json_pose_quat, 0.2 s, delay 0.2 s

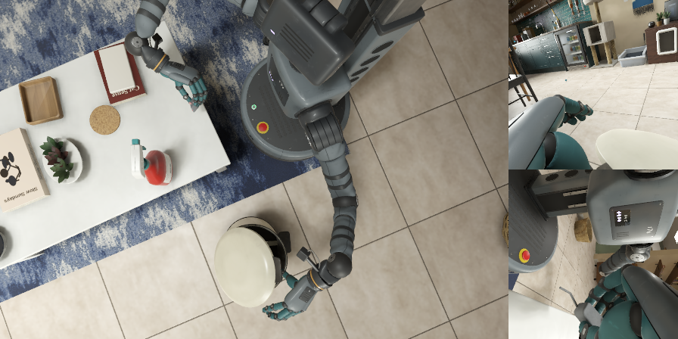R 355 -68 496, 10 70 -71, -93 31 18, 16, tips 16 31 123, 21 63 125, 4 61 125, -12 57 121, -28 59 109. L 350 553 521, 53 -11 -84, -69 -63 -35, 96, tips 14 13 122, 21 -106 124, 4 -106 125, -13 -107 122, -28 -104 102. Camera 312 259 1465, -4 -6 -100, -92 38 2
{"right": {"position": [0.355, -0.068, 0.496], "rotation": [0.254, -0.513, 0.768, 0.287], "gripper": 0.016, "thumb": [0.016, 0.031, 0.123], "index": [0.021, 0.063, 0.125], "middle": [0.004, 0.061, 0.125], "ring": [-0.012, 0.057, 0.121], "little": [-0.028, 0.059, 0.109]}, "left": {"position": [0.350, 0.553, 0.521], "rotation": [0.069, -0.861, 0.422, -0.274], "gripper": 0.096, "thumb": [0.014, 0.013, 0.122], "index": [0.021, -0.106, 0.124], "middle": [0.004, -0.106, 0.125], "ring": [-0.013, -0.107, 0.122], "little": [-0.028, -0.104, 0.102]}}

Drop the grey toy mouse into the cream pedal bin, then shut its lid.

{"right": {"position": [0.345, 0.027, 0.514], "rotation": [0.328, -0.425, 0.757, 0.371], "gripper": 0.001, "thumb": [0.016, 0.043, 0.119], "index": [0.021, 0.055, 0.123], "middle": [0.004, 0.055, 0.123], "ring": [-0.012, 0.055, 0.120]}, "left": {"position": [0.424, 0.520, 0.582], "rotation": [0.083, -0.834, 0.516, -0.176], "thumb": [0.020, 0.011, 0.123]}}
